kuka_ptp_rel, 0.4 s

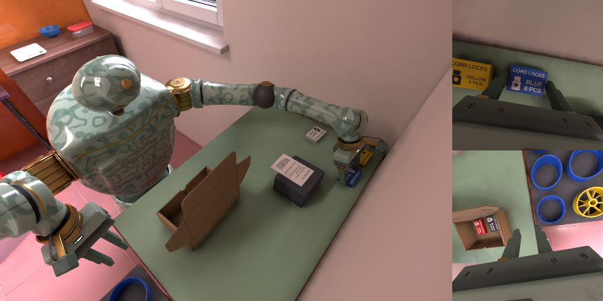R joints 150 60 -92 122 -102 109 -152, 494 -222 183, 25 18 -95, 5 -98 -17, 29. L joints 113 41 -80 45 111 -92 28, 772 434 19, 33 -2 -94, -5 -100 0, 78. Torso joints 92. Base. Camera 801 -160 686, -48 46 -75, 74 68 -6

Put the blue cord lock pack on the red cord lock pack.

L: PTP_REL {A1 0.02, A2 0.05, A3 0.01, A4 0.08, A5 0.07, A6 -0.14, A7 0.06}
L: GRIP(71.5)
